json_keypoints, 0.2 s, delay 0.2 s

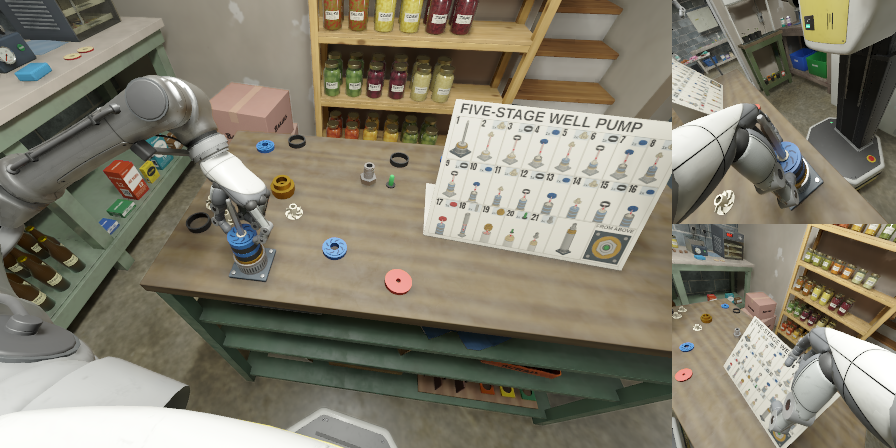R 563 -338 353, -15 25 -96, 86 50 0, 38, tips 13 14 127, 17 88 129, 7 47 80, -11 43 71. L 389 279 95, -29 4 -96, 8 100 2, 31, tips 14 -18 124, 16 -82 124, 7 -49 68, -12 -47 60. Base. Camera 128 22 512, 62 18 -76, 28 -96 0
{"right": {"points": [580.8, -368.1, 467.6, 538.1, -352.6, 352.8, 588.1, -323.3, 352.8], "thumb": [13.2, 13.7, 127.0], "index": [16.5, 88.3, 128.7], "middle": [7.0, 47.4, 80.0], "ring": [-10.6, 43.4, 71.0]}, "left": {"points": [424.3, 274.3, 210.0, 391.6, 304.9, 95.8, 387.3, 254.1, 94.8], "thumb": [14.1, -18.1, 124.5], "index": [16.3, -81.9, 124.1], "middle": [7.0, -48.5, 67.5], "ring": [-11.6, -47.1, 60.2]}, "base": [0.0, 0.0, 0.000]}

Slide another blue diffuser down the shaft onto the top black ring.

{"right": {"points": [581.0, -368.0, 467.5, 538.1, -352.6, 352.7, 588.5, -323.1, 352.6], "thumb": [13.4, 13.7, 127.0], "middle": [7.1, 47.4, 79.6], "ring": [-10.6, 43.5, 70.4]}, "left": {"points": [424.4, 274.5, 209.1, 391.9, 308.2, 95.0, 387.2, 251.3, 93.9], "thumb": [13.2, -13.7, 128.3], "index": [16.2, -85.8, 128.5], "middle": [7.0, -48.0, 67.9], "ring": [-11.1, -46.5, 60.3]}}
